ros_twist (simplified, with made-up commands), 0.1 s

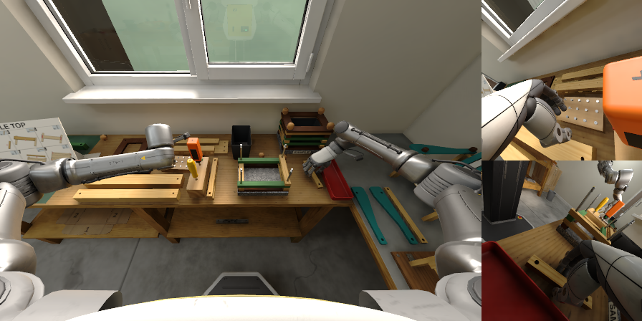R 613 -365 22, -1 0 -100, -23 97 0, 30, tips 15 27 134, 25 73 136, 7 74 135, -12 74 131. L 625 317 123, 0 0 -100, -77 -63 0, 35, tips 14 -25 134, 25 -76 135, 7 -76 135, -11 -77 132. Base. Head 0 49. Camera 135 -1 668, 66 0 -75, 0 -100 0

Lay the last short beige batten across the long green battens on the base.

right_twist: {linear: {x: -0.005, y: 0.002, z: -0.006}, angular: {x: 0.00, y: 0.00, z: 0.00}}
right_gripper: {position: 0.016}
right_thumb: {thumb_x: 0.000, thumb_y: 0.000, thumb_z: 0.000}
right_index: {index_x: 0.000, index_y: -0.011, index_z: -0.004}
right_middle: {middle_x: 0.000, middle_y: 0.000, middle_z: 0.000}
right_ring: {ring_x: 0.000, ring_y: 0.000, ring_z: 0.000}
left_twist: {linear: {x: 0.000, y: 0.000, z: 0.000}, angular: {x: 0.00, y: 0.00, z: 0.00}}
left_gripper: {position: 0.035}
left_thumb: {thumb_x: 0.000, thumb_y: 0.000, thumb_z: 0.000}
left_index: {index_x: 0.000, index_y: 0.000, index_z: 0.000}
left_middle: {middle_x: 0.000, middle_y: 0.000, middle_z: 0.000}
left_ring: {ring_x: 0.000, ring_y: 0.000, ring_z: 0.000}
cmd_vel: {linear: {x: 0.000, y: 0.000}, angular: {z: 0.00}}
head: {pan: 0.00, tilt: 0.00}
